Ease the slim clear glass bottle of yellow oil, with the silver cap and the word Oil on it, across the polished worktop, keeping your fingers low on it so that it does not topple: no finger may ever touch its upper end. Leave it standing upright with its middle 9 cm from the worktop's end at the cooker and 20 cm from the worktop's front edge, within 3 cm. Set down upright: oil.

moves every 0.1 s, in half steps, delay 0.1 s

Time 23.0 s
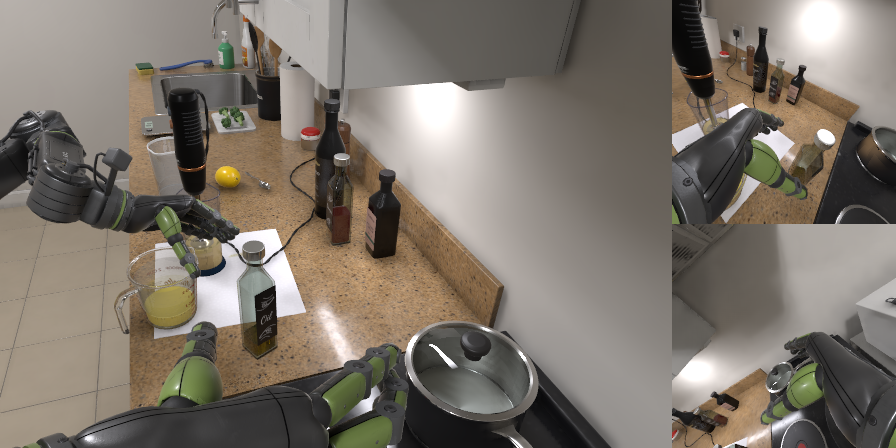C531 R494559307518534592598501481096t515488623i521606624m504606625r487607622l472604602e441605228 L456610410570567477469500405096t515511623i521396625m504395625r487395621l472396603e373589460

hold
hold
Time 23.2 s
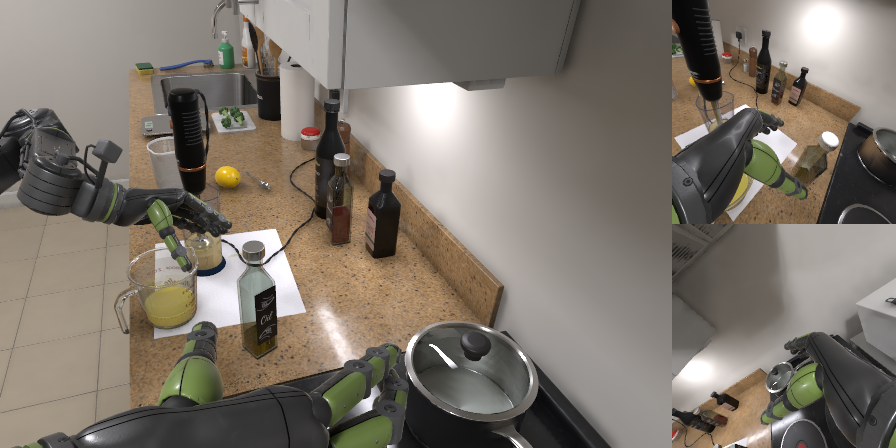C531 R494559307518534592598501481096t515488623i521606624m504606625r487607622l472604602e441605228 L453609411570567477469500405096t515511623i521396625m504395625r487395621l472396603e370588461

hold
L497498501
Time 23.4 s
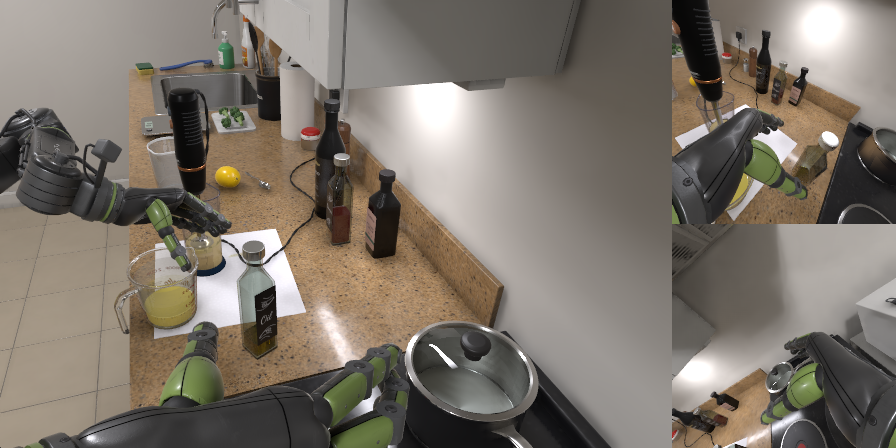C531 R495559307518534592598501481096t515488623i521606624m504606625r487607622l472604602e441605228 L453609411570567477469500405096t515511623i521396625m504395625r487395621l472396603e370588461

hold
hold
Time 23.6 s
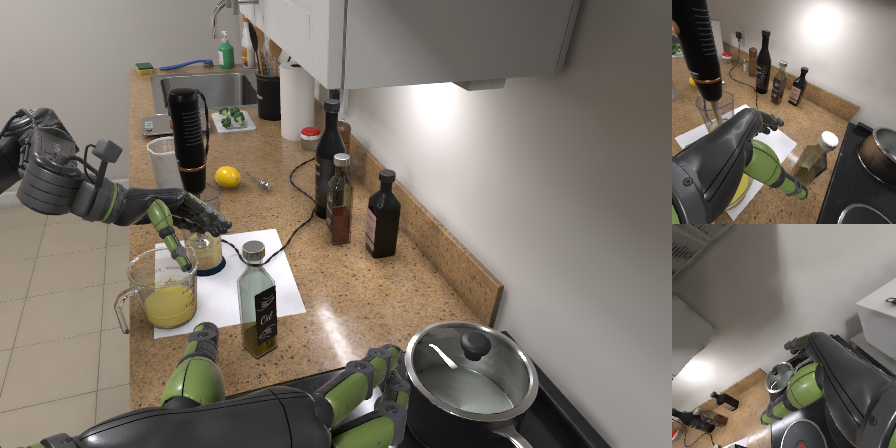C531 R495559307518534592598501481096t515488623i521606624m504606625r487607622l472604602e441605228 L453609411570567477469500405096t515511623i521396625m504395625r487395621l472396603e370588461

hold
hold
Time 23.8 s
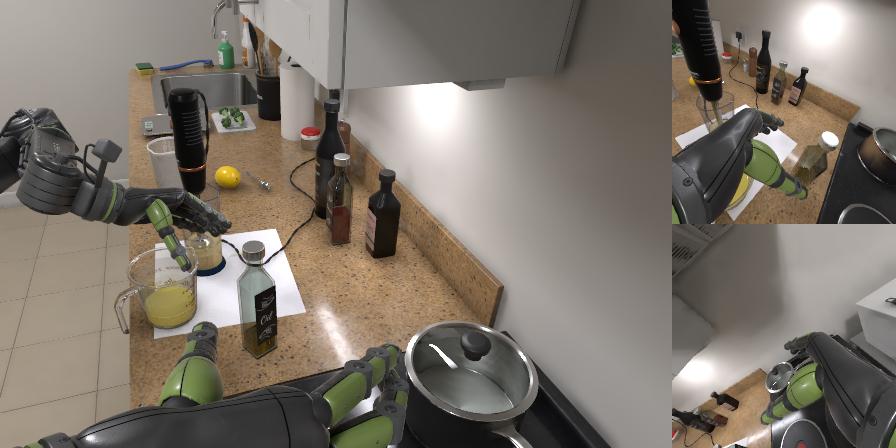C531 R495559307518534592598501481096t515488623i521606624m504606625r487607622l472604602e441605228 L453609411570567477469500405096t515511623i521396625m504395625r487395621l472396603e370588461

hold
hold
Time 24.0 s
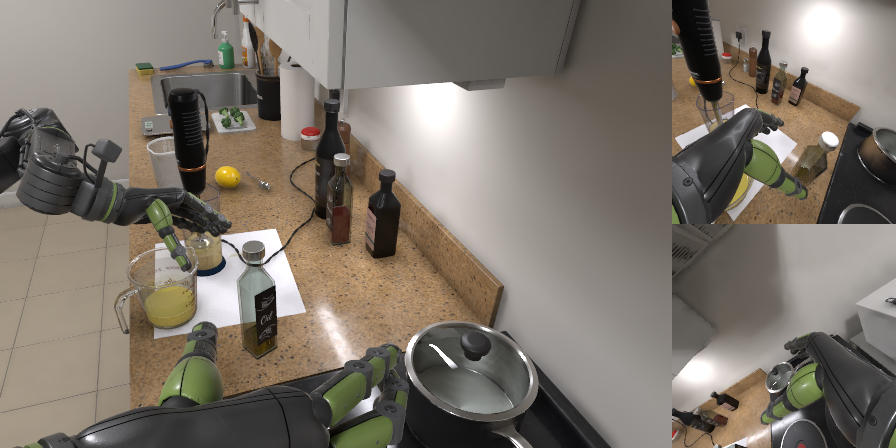C531 R495559307518534592598501481096t515488623i521606624m504606625r487607622l472604602e441605228 L453609411570567477469500405096t515511623i521396625m504395625r487395621l472396603e370588461

hold
